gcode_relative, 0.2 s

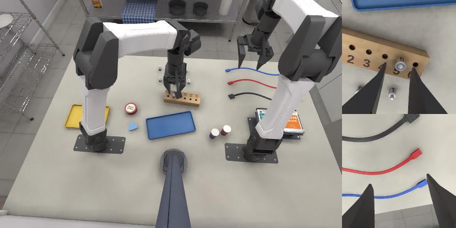R 398 -296 114, -4 2 -100, 2 100 2, 75. L 283 13 63, 0 -1 -100, 1 100 -1, 35. Camera -98 4 624, 44 3 -90, 6 -100 0

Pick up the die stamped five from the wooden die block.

T2 G91 G1 X3.0 Y2.4 Z-9.4 A0.2 B0.4 C-0.1 S32.1
